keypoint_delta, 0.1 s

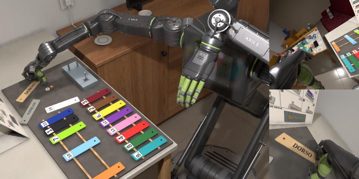R -529 1096 1348, 0 100 2, -92 -1 39, 30, tips 16 16 107, 16 78 107, 6 43 74, -10 40 66, -22 39 60. L 132 754 856, 0 100 0, 67 0 74, 96, tips 15 12 123, 21 -106 124, 4 -106 125, -13 -107 122, -28 -104 102. Base. Camera 1945, -4 65 76, 100 6 0

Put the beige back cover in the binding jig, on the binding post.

R497488492t499499501i500500500m500500500r500500499l500500500 L500500500500500500500500500
